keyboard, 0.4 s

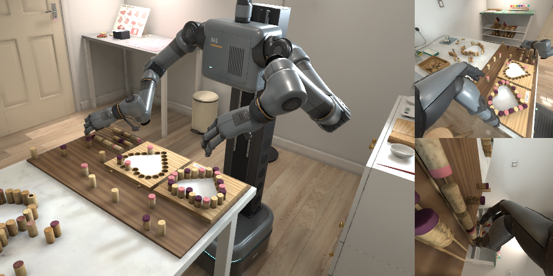R -449 622 1184, -63 64 44, -66 -15 -73, 19, tips 17 22 124, 26 71 125, 6 44 75, -13 40 66. L 77 394 738, -2 86 50, 97 -10 22, 96, tips 17 13 122, 29 -106 123, 6 -107 125, -18 -107 121. Base. Camera 675, 3 47 88, 100 -6 0

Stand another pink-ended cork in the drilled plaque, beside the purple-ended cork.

R> d1 f10 x4 thumb 0 5 0 index 1 -4 0
